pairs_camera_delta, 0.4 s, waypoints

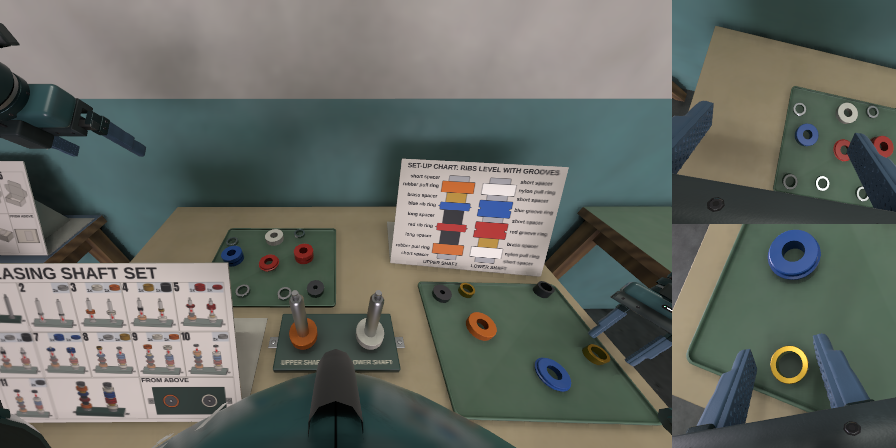R 552 240 451, -51 80 32, -49 -57 65, 48. L -409 -133 400, 0 19 98, 100 0 0, 110. Base. Head 0 41. Camera 1361, 0 -75 -66

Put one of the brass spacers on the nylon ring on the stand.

R: position x=+0 y=+30 z=+27 rotation rx=+0.3 ry=+0.3 rz=-0.3 | L: position x=+0 y=+0 z=+0 | base forward=+0 left=+0 turn_left=+0.0
